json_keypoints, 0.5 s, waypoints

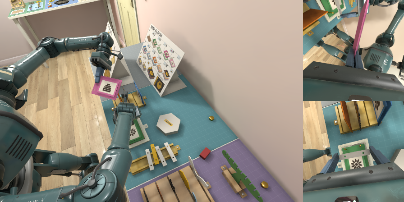R 469 46 74, 2 49 -87, 100 -4 0, 94. L 404 207 217, -49 -72 -50, -37 -35 86, 2. Base. Camera 434 -433 711, 22 62 -75, 91 -40 -7
{"right": {"points": [466.8, -13.4, 178.1, 412.7, 47.9, 73.5, 526.1, 43.6, 73.9]}, "left": {"points": [462.7, 292.7, 276.8, 399.5, 203.1, 226.9, 407.7, 210.8, 207.7]}, "base": [0.0, 0.0, 0.000]}

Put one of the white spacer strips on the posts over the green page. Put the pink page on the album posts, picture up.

{"right": {"points": [468.1, -11.8, 162.8, 414.4, 48.6, 58.3, 525.1, 46.3, 58.7]}, "left": {"points": [463.0, 292.7, 276.9, 400.1, 203.5, 226.0, 407.6, 210.4, 208.6]}, "base": [-0.1, 0.0, 0.000]}
